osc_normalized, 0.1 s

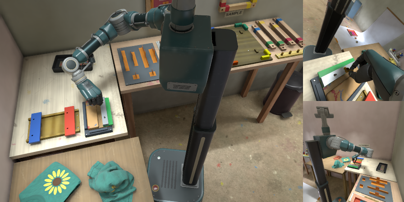R 417 -14 95, -10 8 -99, -82 55 12, 0, tips 16 38 123, 18 51 124, 7 45 63, -10 43 56, -22 42 51. Base. Camera 60 687 1005, 9 -63 -77, -99 -12 -1

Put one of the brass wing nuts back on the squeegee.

[-0.060, 0.103, -0.003, -0.002, -0.005, 0.073, 1.00, 0.000, 0.000, 0.000, 0.000, 0.000, 0.000, 0.000, 0.000, 0.000, 0.000, 0.000, 0.000, 0.000, 0.000, 0.000, 0.000, 0.000, 0.000]
